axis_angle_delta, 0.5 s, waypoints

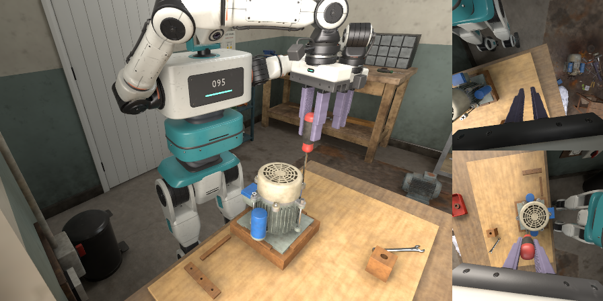R 460 59 329, 0 0 -100, -99 11 0, 28. L 396 293 269, 0 0 -100, -1 100 0, 18. Base. Camera 806 -425 597, -72 49 -49, 57 82 -2

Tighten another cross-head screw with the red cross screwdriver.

right position: 0.0 0.0 0.4; rotation: -0.01 0.00 1.00 4.0; gripper: 0.0
left position: 0.1 0.0 0.0
base: 0.0 0.0 0.0
